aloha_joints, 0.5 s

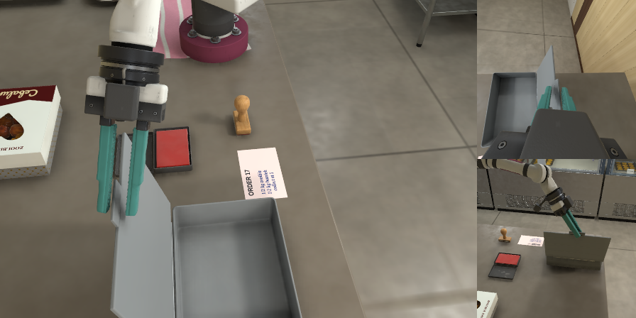R joints -33 56 41 -20 53 -16, 592 365 238, 55 27 -79, 58 -81 13, 20. Camera 766 674 659, -54 -42 -73, -62 79 0
[-0.580, 0.977, 0.711, -0.353, 0.929, -0.281, 0.25]

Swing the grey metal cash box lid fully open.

[-0.808, 0.896, 0.915, -0.794, 0.861, 0.037, 0.25]
